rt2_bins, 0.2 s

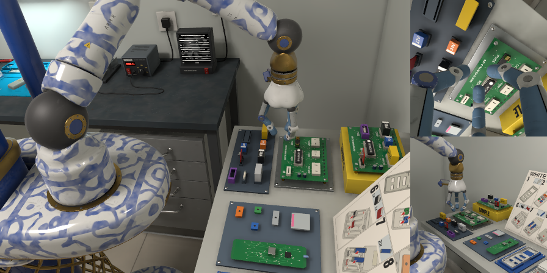R 493 237 69, 1 0 -100, 99 -10 1, 28, tips 0 -22 146, 19 11 147, -19 11 147. Base. Camera 446 -527 629, -16 79 -59, 99 12 -11

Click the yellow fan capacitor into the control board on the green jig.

0 111 155 127 128 128 128 205 128 128 128 128 128 128 128 128 128 128 128 128
